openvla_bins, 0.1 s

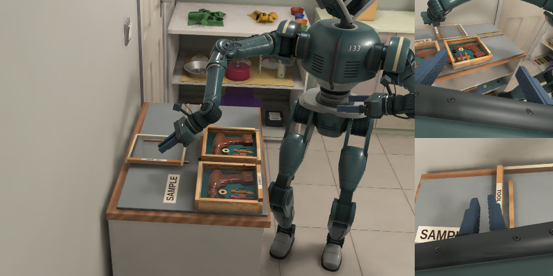R -155 33 1758, -80 57 19, -16 -51 85, 14. L 459 -114 1683, -84 -6 54, 53 -33 78, 110. Base. Camera 1032, 3 -86 -51

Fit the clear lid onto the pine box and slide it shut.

127 132 135 128 137 134 34 128 128 128 128 128 128 255 128 128 128
